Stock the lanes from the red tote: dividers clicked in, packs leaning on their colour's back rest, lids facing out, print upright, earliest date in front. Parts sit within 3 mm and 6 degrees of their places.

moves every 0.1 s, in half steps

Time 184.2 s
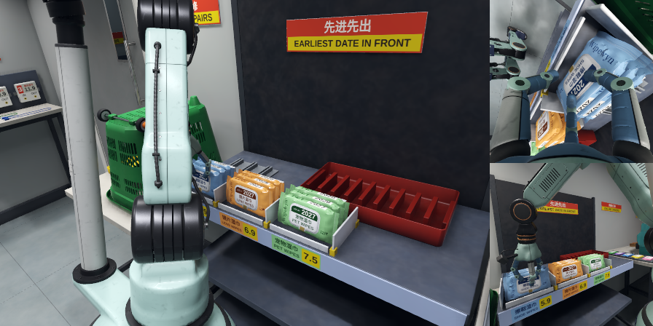C525 R449620488512598514561482577046t500469647i526515646m473516647e463503415

R508500510
R505500509
R503500505m501500500
hold
Ri501501500
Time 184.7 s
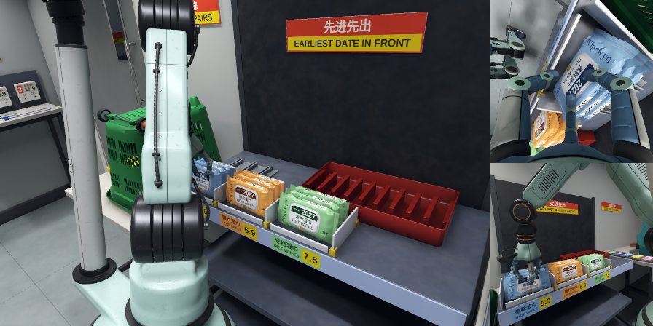C525 R450620489512598515561481577045t500469647i526515646m474514646e464503416

R499500498
hold
R498500496m500502501
R496500497i500501501
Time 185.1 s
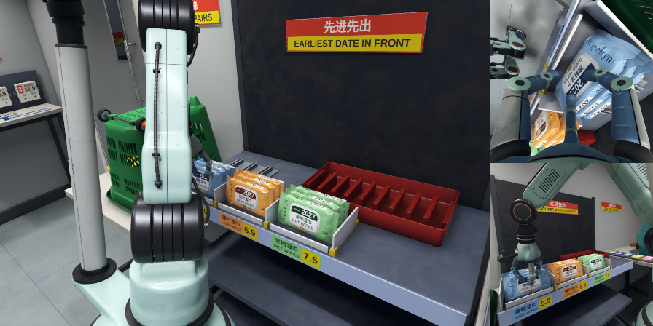C525 R450620489512598515561481577045t500469647i527515646m474515647e463503415

R496500497
R495500496m499502500
R494500494
R492500490
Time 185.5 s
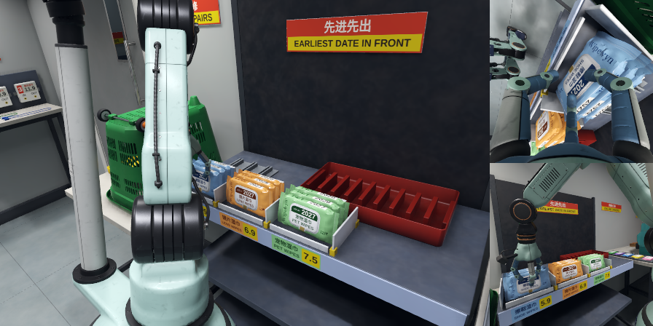C525 R449620488512598515561481577047t500469647i527516647m473516647e463503415

R492500489m500500499
R495500491m500499500
R497500495
Ri500500499m500499500
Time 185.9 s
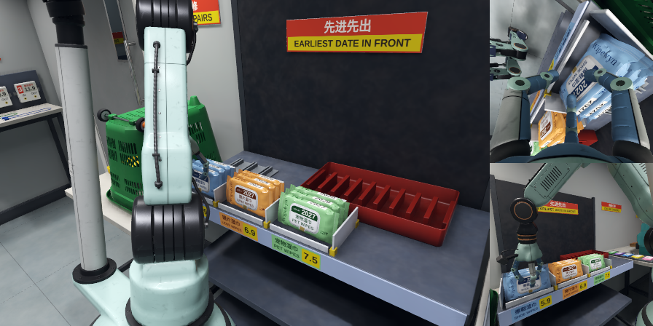C525 R448620486512598515561481577046t500469647i527516647m473516647e463502414

hold
hold
hold
hold
R500498500
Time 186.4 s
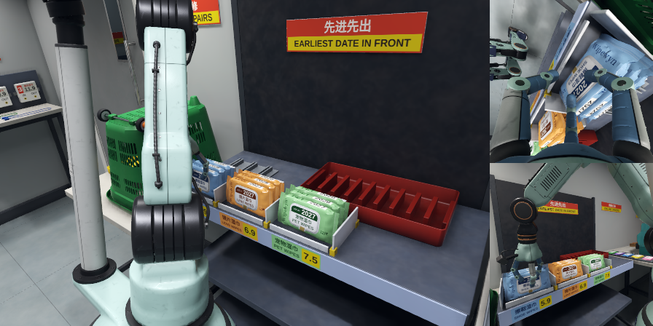C525 R448620486512598515561481577046t500469647i527516646m473515647e463502414

R500486500
R499468498
R500444491
R502426483t500494500i505503500m495503500
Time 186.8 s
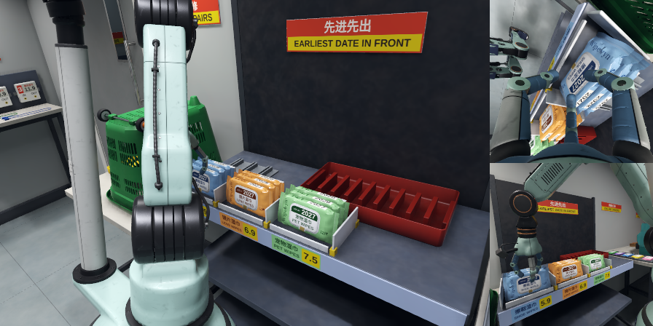C525 R448613485512598515561481577046t500469647i527516646m473515647e464500409

R508420464498500501500t500488500i510506500m490506500
R514422447496500502500
R518426438496500502500
R517430436496500502500
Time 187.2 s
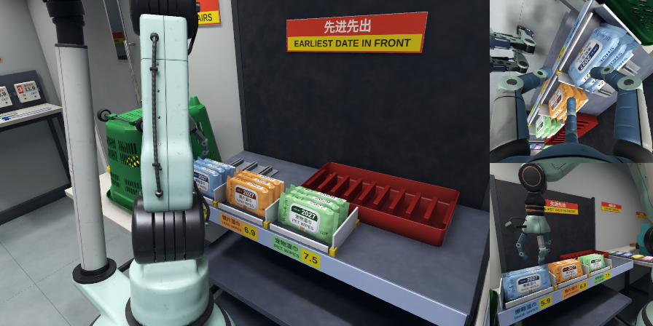C525 R450596475511598514561482577068t500458647i536521646m464521647e468494393

R514446447496502502500
R511462462
R506476478
R503486489498500501500
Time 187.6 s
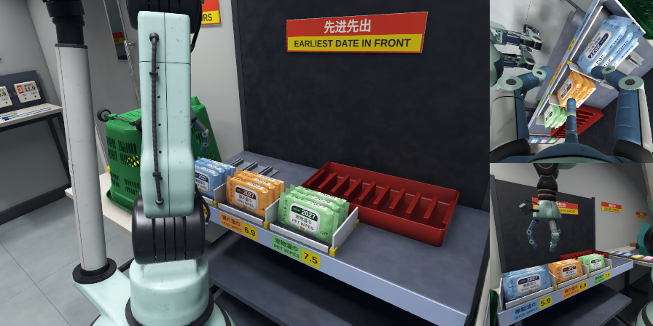C525 R453587466510599513562484577069t500457647i537522646m463521647e472492381

R502494495
hold
hold
hold
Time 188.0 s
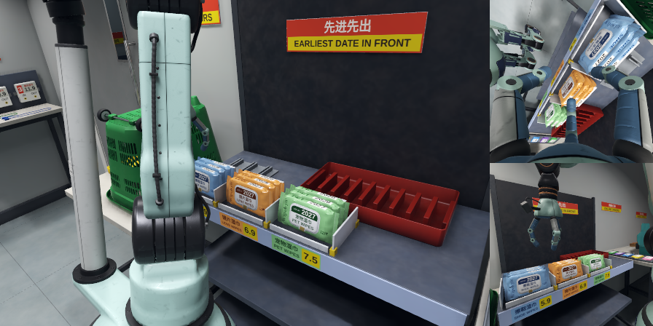C525 R453585465509599512562485577069t500457647i537522646m463521647e472492380

hold
hold
hold
hold
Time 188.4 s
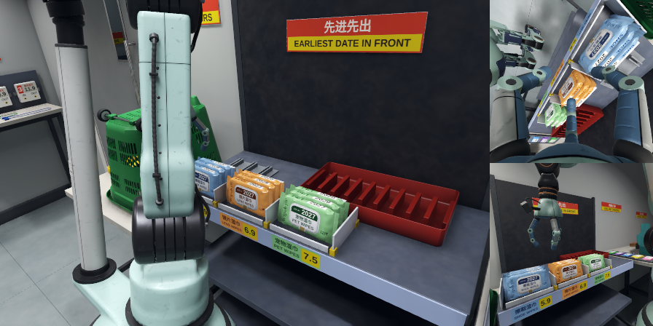C525 R453586465509599512562485577069t500457647i537522646m463521647e472492380

hold
hold
hold
hold
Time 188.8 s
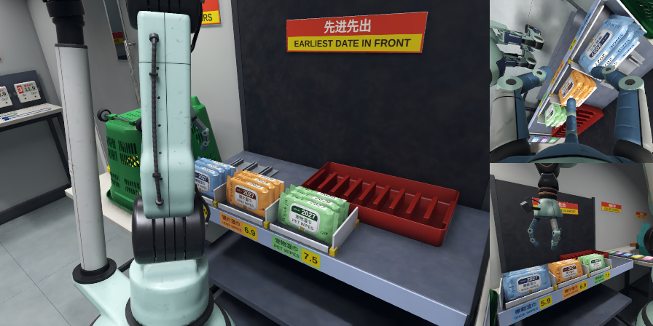C525 R453586465509599512562485577069t500457647i537522646m463521647e472492380

done
